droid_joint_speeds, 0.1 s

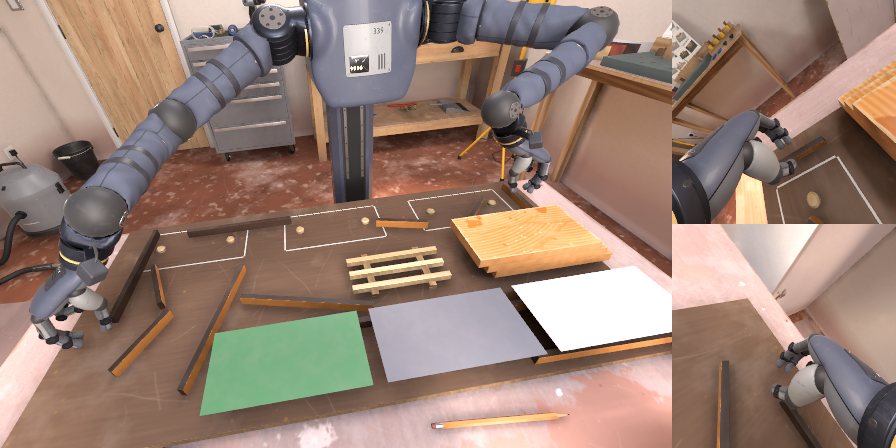R joints 49 54 -42 57 29 -73 69, 595 -624 45, 0 0 -100, 36 -93 0, 25, tips 15 27 125, 24 67 126, 6 67 125, -10 40 66, -21 39 60. L joints 84 51 -108 119 61 -106 158, 425 302 53, 0 -1 -100, -6 -100 1, 23, tips 15 -28 124, 24 -66 125, 6 -66 125, -10 -41 66, -22 -39 59. Torso joints 635. Base. Camera 965 -248 482, -77 12 -63, 20 98 -6

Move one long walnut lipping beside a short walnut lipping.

[-0.57, 0.58, 0.16, 1.04, 0.19, -0.54, 0.85, 0.68, 0.000, 0.000, 0.000, 0.000, 0.000, 0.000, 0.000, 0.000, 0.000, 0.000, 0.000, 0.000, 0.000, 0.000, 0.000, 0.00, 0.00, 0.00, 0.00, 0.01, 0.00, 0.00, 0.76, 0.000, 0.000, 0.000, 0.000, 0.000, 0.000, 0.000, 0.000, 0.000, 0.000, 0.000, 0.000, 0.000, 0.000, 0.000, -0.002, 0.000, 0.000, 0.00]
